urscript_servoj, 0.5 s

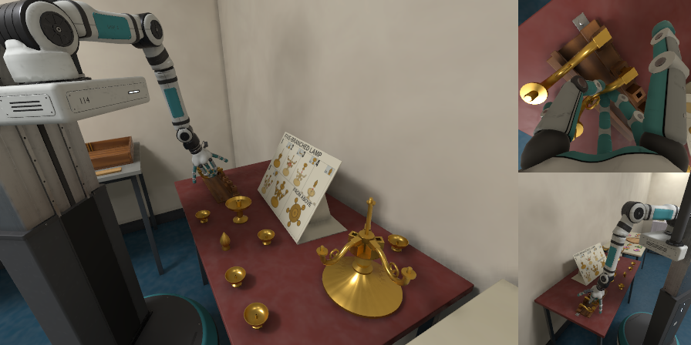R joints -81 78 90 -118 16 -106, 205 546 60, 28 28 -92, 57 -82 -8, 6, tips 0 -12 145, 95 -31 142, 6 9 146, -6 9 146, -97 -31 142. Torso joints 898. Base. Camera 629 -553 544, -15 91 -40, 99 14 -7
servoj([-1.4154, 1.3639, 1.5650, -2.0659, 0.2727, -1.8437])
rq_move(245)
set_thumb([0.000, -0.012, 0.145])
set_index([0.095, -0.031, 0.142])
set_middle([0.006, 0.009, 0.146])
set_ring([-0.006, 0.009, 0.146])
set_little([-0.097, -0.031, 0.142])
set_torso([0.898])
set_base([0.000, 0.000, 0.0000])

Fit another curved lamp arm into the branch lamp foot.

servoj([-1.3226, 1.1607, 1.7906, -1.9442, 0.2631, -1.6968])
rq_move(241)
set_thumb([0.000, 0.012, 0.128])
set_index([0.094, -0.031, 0.143])
set_middle([-0.006, -0.011, 0.130])
set_ring([0.007, -0.010, 0.130])
set_little([-0.092, -0.030, 0.144])
set_base([0.000, 0.000, -0.0001])
